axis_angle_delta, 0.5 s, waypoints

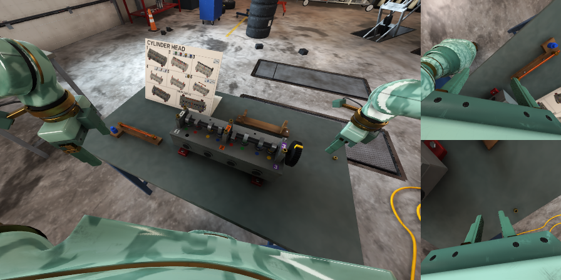R 472 -379 114, 0 1 -100, 74 -67 -1, 34. L 301 338 216, 0 0 -100, 94 34 0, 92. Base. Camera 134 11 530, 59 9 -80, 15 -99 0

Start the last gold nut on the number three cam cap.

right position: 3.3 -8.5 -7.2; rotation: 0.00 -0.02 1.00 24.9
left position: 0.0 0.0 0.0
base: 0.0 0.0 0.0
